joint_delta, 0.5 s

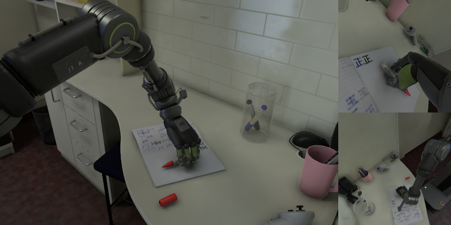R joints 114 3 14 78 122 62 -42, 514 -199 21, -2 4 -100, -8 -100 -4, 30, tips 16 27 114, 25 72 114, 6 74 114, -11 72 111, -28 73 99. Torso joints 729. Camera -4 -639 562, 61 61 -50, 71 -71 0

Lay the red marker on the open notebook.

R629493487637496471561510t500495500i500507500m500505500r500506500l500506499
